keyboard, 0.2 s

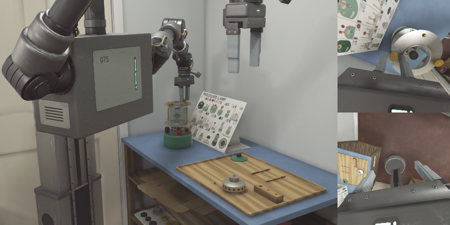R 158 85 784, 0 100 0, -53 0 -85, 110. L 78 394 1970, 1 100 0, -70 1 -71, 33. Base. Camera 639, 0 23 97, 100 2 0

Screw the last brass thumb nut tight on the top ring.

L> r3 z16
